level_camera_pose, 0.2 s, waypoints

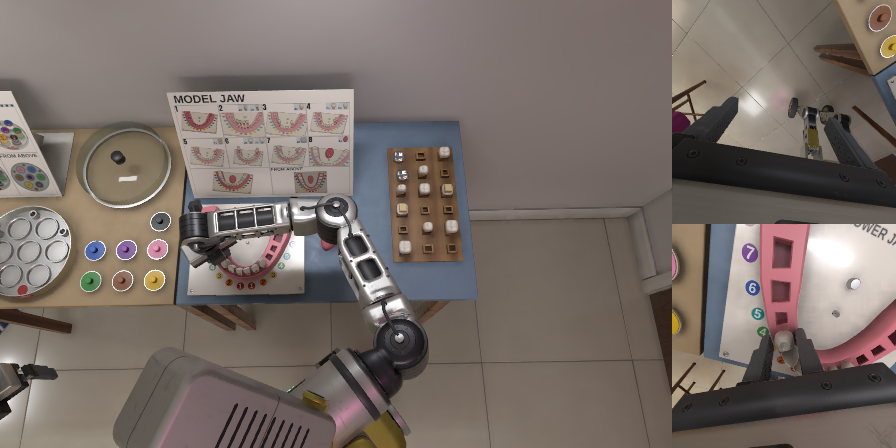R -298 1153 308, 0 100 0, 83 0 55, 29. L -591 948 -10, 0 100 0, 79 0 61, 110. Base. Camera 1207, -1 95 32, 100 1 0
R426788327500600500583500555029 L352737248500600500579500561110 B500500500

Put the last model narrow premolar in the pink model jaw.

R427782328500600500584500554029
